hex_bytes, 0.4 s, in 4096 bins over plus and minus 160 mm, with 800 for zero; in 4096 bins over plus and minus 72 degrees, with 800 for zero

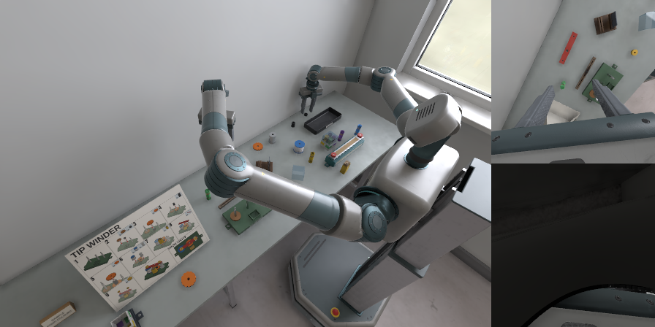R 372 1041 1279, 0 100 0, 96 0 28, 46. L -110 767 731, 0 100 0, 98 0 -20, 82. Base. Camera 1077, -1 77 63, 100 1 0

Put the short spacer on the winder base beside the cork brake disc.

7F77FE897800800800A358008008008008008005C9800800800
